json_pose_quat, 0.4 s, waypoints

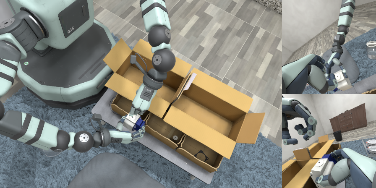R 538 -165 399, -5 94 -35, 100 4 -1, 61, tips 13 4 104, 18 78 105, 4 78 105, -10 78 102. L 517 -151 486, -20 -8 -98, -30 95 -2, 10, tips 15 -23 90, 15 -56 91, 5 -37 62, -8 -34 55. Camera 657 -422 1175, -19 42 -89, 82 57 10
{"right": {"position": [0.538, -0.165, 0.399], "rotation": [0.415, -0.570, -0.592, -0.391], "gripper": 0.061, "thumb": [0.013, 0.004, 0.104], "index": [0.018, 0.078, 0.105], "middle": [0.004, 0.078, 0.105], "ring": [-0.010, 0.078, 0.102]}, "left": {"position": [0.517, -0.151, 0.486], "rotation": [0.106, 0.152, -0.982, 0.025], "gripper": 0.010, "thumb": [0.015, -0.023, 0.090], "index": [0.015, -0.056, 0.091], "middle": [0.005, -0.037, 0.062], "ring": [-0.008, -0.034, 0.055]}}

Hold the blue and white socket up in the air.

{"right": {"gripper": 0.046, "thumb": [0.018, 0.059, 0.084], "index": [0.017, 0.042, 0.099], "middle": [0.003, 0.060, 0.102], "ring": [-0.010, 0.068, 0.102]}, "left": {"gripper": 0.011, "index": [0.014, -0.056, 0.091], "middle": [0.005, -0.036, 0.063], "ring": [-0.008, -0.034, 0.056]}}
